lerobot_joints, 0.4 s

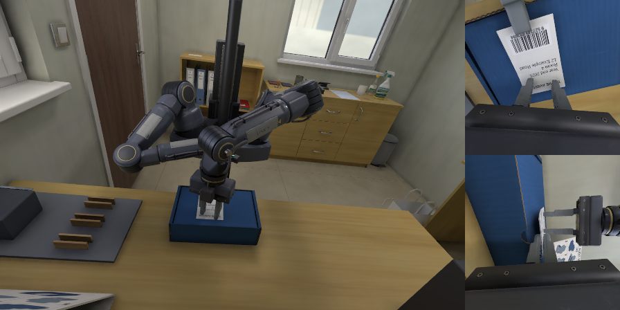R joints 34 110 54 130 -25 -106 -5, 458 -26 89, 99 2 -17, 17 1 99, 4. L joints -5 68 40 66 -57 76 34, 556 -23 88, 0 0 -100, 32 95 0, 32. Torso joints 485. Base. Camera 999 -25 560, -85 8 -53, 2 99 12
{"right_j1.pos": 33.6, "right_j2.pos": 110.0, "right_j3.pos": 54.3, "right_j4.pos": 129.7, "right_j5.pos": -25.0, "right_j6.pos": -106.4, "right_j7.pos": -5.4, "right_grip.pos": 3, "left_j1.pos": -5.1, "left_j2.pos": 67.5, "left_j3.pos": 40.2, "left_j4.pos": 66.1, "left_j5.pos": -57.1, "left_j6.pos": 75.9, "left_j7.pos": 34.1, "left_grip.pos": 29, "t1.pos": 484.6, "forward.pos": 0.0, "left.pos": 0.0, "turn_left.pos": 0.0}

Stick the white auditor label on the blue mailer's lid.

{"right_j1.pos": 33.4, "right_j2.pos": 109.8, "right_j3.pos": 54.8, "right_j4.pos": 130.1, "right_j5.pos": -24.7, "right_j6.pos": -106.5, "right_j7.pos": -5.8, "right_grip.pos": 13, "left_j1.pos": -4.9, "left_j2.pos": 68.1, "left_j3.pos": 40.2, "left_j4.pos": 65.9, "left_j5.pos": -57.0, "left_j6.pos": 75.7, "left_j7.pos": 33.8, "left_grip.pos": 29, "t1.pos": 483.8, "forward.pos": 0.0, "left.pos": 0.0, "turn_left.pos": 0.0}
